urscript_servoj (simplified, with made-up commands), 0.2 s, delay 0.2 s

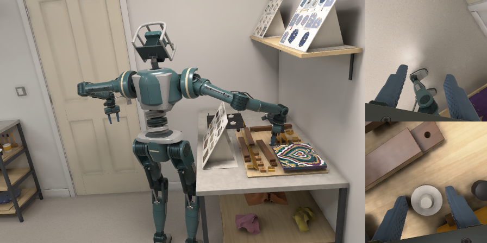R joints 123 117 -138 69 -88 79 -136, 149 -657 26, -2 24 -97, 100 6 0, 54. L joints 91 106 -115 104 -96 67 -126, 257 551 81, 0 -1 -100, 81 -58 0, 52. Torso joints 465. Base. Camera -1507 -819 770, 86 38 -33, 37 -92 -11
right: servoj([2.1509, 2.0371, -2.4038, 1.2048, -1.5295, 1.3777, -2.3808])
right: rq_move(130)
left: servoj([1.5937, 1.8485, -2.0138, 1.8191, -1.6758, 1.1677, -2.1977])
left: rq_move(135)
set_torso([0.465])
set_base([0.000, 0.000, 0.0000])

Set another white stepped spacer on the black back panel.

right: servoj([2.1511, 2.0370, -2.4048, 1.2044, -1.5292, 1.3776, -2.3810])
right: rq_move(183)
set_base([0.000, 0.000, -0.0002])
